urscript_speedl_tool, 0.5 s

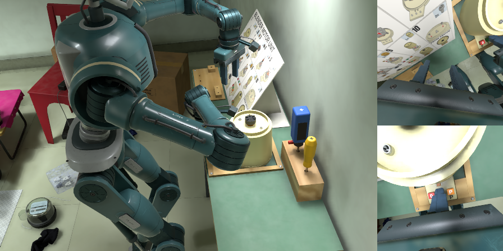R 40 886 975, 30 95 2, 7 -1 -100, 0. L 88 754 1177, 0 100 0, -66 0 -75, 50. Base. Camera 1734, -4 63 77, 100 7 0

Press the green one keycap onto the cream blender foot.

speedl(in_tool([-0.002, 0.000, 0.008, 0.00, 0.00, 0.00]), a=5) # right
rq_move(255) # right
speedl(in_tool([0.000, 0.000, 0.000, 0.00, 0.00, 0.00]), a=5) # left
rq_move(139) # left
set_base([0.000, 0.000, 0.000])
